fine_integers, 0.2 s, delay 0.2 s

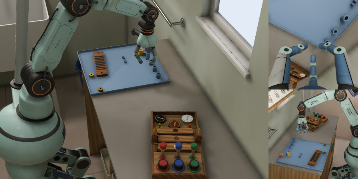R 475 82 133, -1 -1 -100, 100 -3 -1, 38, tips 0 -27 147, 23 13 146, -23 13 146. Base. Camera -55 -1416 1189, 24 75 -61, 95 -30 0
47470,8155,13287,-22558,-21864,124,3772,0,-2687,14654,2339,1299,14619,-2346,1326,14647,0,0,0

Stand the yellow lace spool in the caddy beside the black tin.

49640,18300,12937,-22622,-21734,1,3753,0,-2683,14658,2353,1296,14614,-2289,1312,14588,1,-1,1
